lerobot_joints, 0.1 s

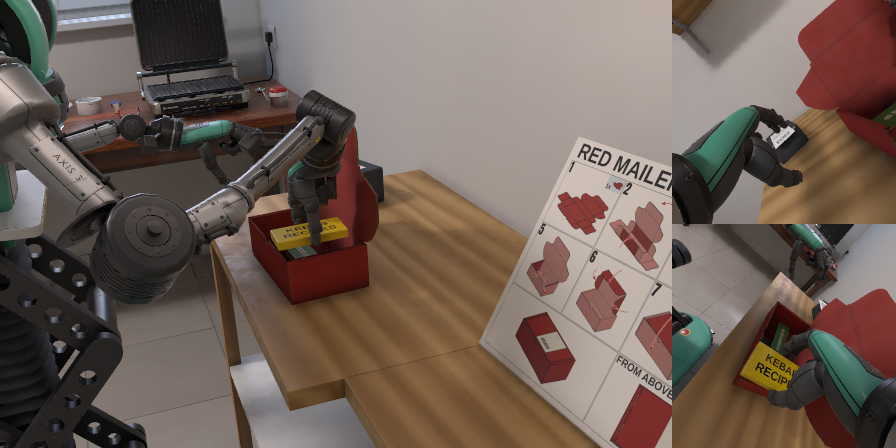R joints 35 31 -38 100 71 -80 -49, 438 -65 110, 1 0 -100, 2 100 0, 53, tips 15 10 124, 23 78 125, 6 78 125, -10 42 56, -22 42 51. L joints -32 13 12 134 30 -28 -13, 407 258 123, 57 -7 -82, -82 10 -57, 73, tips 15 -3 125, 24 -91 126, 6 -91 125, -10 -40 67, -21 -39 59. Torso joints 306. Base. Camera 178 -1133 543, 25 90 -36, 95 -30 -8
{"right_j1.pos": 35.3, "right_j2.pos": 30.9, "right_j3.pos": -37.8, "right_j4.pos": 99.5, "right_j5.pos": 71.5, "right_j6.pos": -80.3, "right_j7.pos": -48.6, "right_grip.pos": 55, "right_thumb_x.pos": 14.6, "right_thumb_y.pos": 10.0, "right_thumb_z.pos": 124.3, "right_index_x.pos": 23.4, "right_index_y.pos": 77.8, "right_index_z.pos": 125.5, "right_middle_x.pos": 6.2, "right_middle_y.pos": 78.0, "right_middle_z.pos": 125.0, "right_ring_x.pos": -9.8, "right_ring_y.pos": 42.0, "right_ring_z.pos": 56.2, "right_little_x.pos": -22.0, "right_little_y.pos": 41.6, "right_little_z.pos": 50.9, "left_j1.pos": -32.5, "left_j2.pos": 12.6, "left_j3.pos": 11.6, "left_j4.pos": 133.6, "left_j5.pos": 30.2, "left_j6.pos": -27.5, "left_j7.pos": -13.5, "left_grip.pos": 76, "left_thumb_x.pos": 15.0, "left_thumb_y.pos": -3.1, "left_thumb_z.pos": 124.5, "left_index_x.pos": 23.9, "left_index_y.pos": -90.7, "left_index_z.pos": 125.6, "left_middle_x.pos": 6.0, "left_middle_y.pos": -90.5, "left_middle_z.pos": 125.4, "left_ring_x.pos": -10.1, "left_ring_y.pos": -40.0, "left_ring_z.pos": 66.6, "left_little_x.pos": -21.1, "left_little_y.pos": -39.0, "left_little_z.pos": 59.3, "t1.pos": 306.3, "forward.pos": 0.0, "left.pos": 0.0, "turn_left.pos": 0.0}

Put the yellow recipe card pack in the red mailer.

{"right_j1.pos": 39.3, "right_j2.pos": 24.0, "right_j3.pos": -42.1, "right_j4.pos": 93.9, "right_j5.pos": 69.7, "right_j6.pos": -80.9, "right_j7.pos": -50.3, "right_grip.pos": 39, "right_thumb_x.pos": 15.7, "right_thumb_y.pos": 29.3, "right_thumb_z.pos": 122.1, "right_index_x.pos": 22.5, "right_index_y.pos": 68.1, "right_index_z.pos": 124.3, "right_middle_x.pos": 6.1, "right_middle_y.pos": 69.4, "right_middle_z.pos": 123.1, "right_ring_x.pos": -9.9, "right_ring_y.pos": 42.2, "right_ring_z.pos": 56.0, "right_little_x.pos": -21.7, "right_little_y.pos": 41.6, "right_little_z.pos": 50.8, "left_j1.pos": -32.5, "left_j2.pos": 12.7, "left_j3.pos": 11.7, "left_j4.pos": 133.6, "left_j5.pos": 30.4, "left_j6.pos": -27.5, "left_j7.pos": -13.5, "left_grip.pos": 76, "left_thumb_x.pos": 15.1, "left_thumb_y.pos": -3.2, "left_thumb_z.pos": 124.5, "left_index_x.pos": 23.9, "left_index_y.pos": -90.9, "left_index_z.pos": 125.6, "left_middle_x.pos": 6.0, "left_middle_y.pos": -90.7, "left_middle_z.pos": 125.5, "left_ring_x.pos": -10.2, "left_ring_y.pos": -40.1, "left_ring_z.pos": 66.5, "left_little_x.pos": -21.5, "left_little_y.pos": -39.1, "left_little_z.pos": 59.3, "t1.pos": 306.3, "forward.pos": -0.1, "left.pos": 0.1, "turn_left.pos": 0.0}
